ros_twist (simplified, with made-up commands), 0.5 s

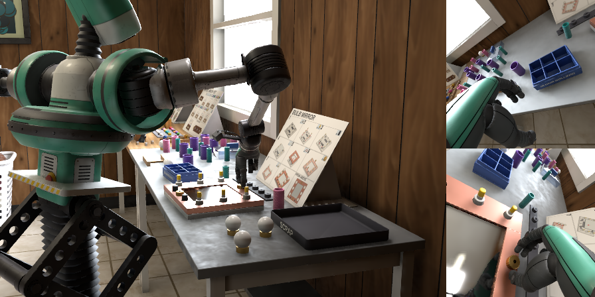R 531 -106 817, 0 -1 -100, 67 74 -1, 32, tips 15 23 125, 24 70 126, 6 70 125, -10 40 66, -22 39 60. L 441 358 915, 1 -1 -100, -98 17 -1, 61, tips 15 -9 125, 24 -85 125, 6 -84 125, -10 -41 66, -21 -39 60. Base. Camera -628 -1108 1222, 72 67 -19, 68 -73 -1

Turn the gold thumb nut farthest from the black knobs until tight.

right_twist: {linear: {x: -0.001, y: 0.005, z: 0.002}, angular: {x: 0.02, y: 0.01, z: 1.20}}
right_gripper: {position: 0.032}
right_thumb: {thumb_x: 0.000, thumb_y: 0.000, thumb_z: 0.000}
right_index: {index_x: 0.000, index_y: 0.000, index_z: 0.000}
right_middle: {middle_x: 0.000, middle_y: 0.000, middle_z: 0.000}
right_ring: {ring_x: 0.000, ring_y: 0.000, ring_z: 0.000}
right_little: {little_x: 0.000, little_y: 0.000, little_z: 0.000}
left_twist: {linear: {x: 0.000, y: 0.000, z: 0.000}, angular: {x: 0.00, y: 0.00, z: 0.00}}
left_gripper: {position: 0.061}
left_thumb: {thumb_x: 0.000, thumb_y: 0.000, thumb_z: 0.000}
left_index: {index_x: 0.000, index_y: 0.000, index_z: 0.000}
left_middle: {middle_x: 0.000, middle_y: 0.000, middle_z: 0.000}
left_ring: {ring_x: 0.000, ring_y: 0.000, ring_z: 0.000}
left_little: {little_x: 0.000, little_y: 0.000, little_z: 0.000}
cmd_vel: {linear: {x: 0.000, y: 0.000}, angular: {z: 0.000}}
